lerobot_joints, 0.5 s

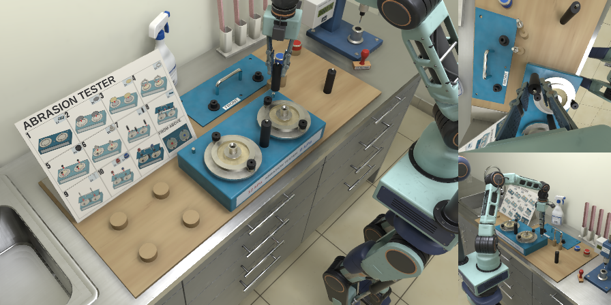R joints -45 32 -51 93 26 68 49, 526 76 197, -1 -1 -100, -87 -50 1, 26. Torso joints 426. Base. Camera -91 887 1002, 46 -46 -76, -70 -72 1
{"j1.pos": -45.0, "j2.pos": 32.3, "j3.pos": -50.6, "j4.pos": 93.1, "j5.pos": 26.0, "j6.pos": 68.1, "j7.pos": 48.6, "grip.pos": 19, "t1.pos": 426.3, "forward.pos": 0.0, "left.pos": 0.0, "turn_left.pos": 0.0}

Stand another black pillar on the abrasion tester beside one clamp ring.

{"j1.pos": -44.9, "j2.pos": 32.7, "j3.pos": -50.0, "j4.pos": 93.9, "j5.pos": 26.8, "j6.pos": 66.5, "j7.pos": 48.4, "grip.pos": 0, "t1.pos": 426.3, "forward.pos": 0.0, "left.pos": 0.0, "turn_left.pos": 0.0}
